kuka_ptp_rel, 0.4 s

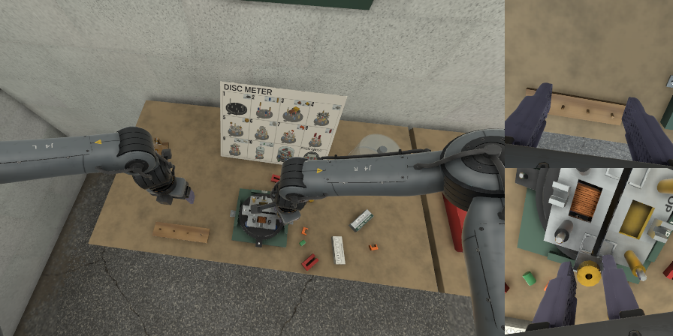R joints 90 13 -126 101 -54 -6 -123, 394 -67 99, 0 0 -100, 87 49 0, 30. L joints 92 50 -119 114 -63 -10 -29, 395 265 145, 0 0 -100, 0 -100 0, 74. Torso joints 547. Base. Head 7 66. Camera 219 7 837, 40 5 -91, 12 -99 0

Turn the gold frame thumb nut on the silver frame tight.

R: PTP_REL {A1 -1.32, A2 1.18, A3 2.09, A4 -0.17, A5 -1.93, A6 -0.80, A7 -3.19}
R: GRIP(11.7)
L: PTP_REL {A1 0.07, A2 0.00, A3 0.02, A4 0.04, A5 -0.05, A6 0.05, A7 0.05}
